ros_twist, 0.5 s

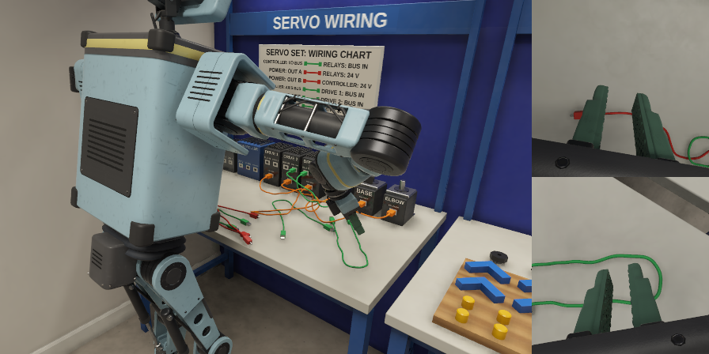R 308 -444 102, 37 -34 -87, -69 -73 -1, 17. L 391 400 219, 30 -4 -95, -14 -99 0, 25. Base. Camera -540 -809 566, 72 60 -34, 64 -77 2

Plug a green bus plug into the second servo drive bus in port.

right_twist: {linear: {x: -0.082, y: -0.016, z: -0.096}, angular: {x: 0.00, y: 0.01, z: -0.32}}
right_gripper: {position: 0.017}
left_twist: {linear: {x: 0.000, y: 0.000, z: 0.000}, angular: {x: 0.00, y: 0.00, z: 0.00}}
left_gripper: {position: 0.025}
cmd_vel: {linear: {x: 0.000, y: 0.000}, angular: {z: 0.000}}
